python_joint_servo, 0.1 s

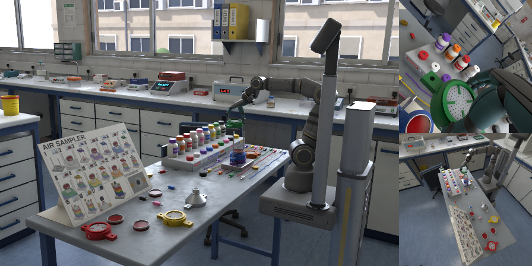R joints -26 -24 -32 112 -8 53 -6, 409 -59 228, -1 2 -100, 100 2 -1, 73, tips 12 -2 104, 18 83 105, 3 83 105. Torso joints 438. Base. Camera -364 1581 606, 50 -83 -24, -86 -51 1
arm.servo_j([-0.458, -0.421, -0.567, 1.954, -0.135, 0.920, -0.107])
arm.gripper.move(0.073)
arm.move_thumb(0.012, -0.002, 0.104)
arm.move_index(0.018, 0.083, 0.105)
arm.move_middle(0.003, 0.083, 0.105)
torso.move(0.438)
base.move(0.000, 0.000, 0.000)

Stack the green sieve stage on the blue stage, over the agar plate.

arm.servo_j([-0.453, -0.433, -0.560, 1.962, -0.140, 0.923, -0.103])
arm.gripper.move(0.058)
arm.move_thumb(0.014, 0.018, 0.105)
arm.move_index(0.017, 0.069, 0.106)
arm.move_middle(0.004, 0.076, 0.106)
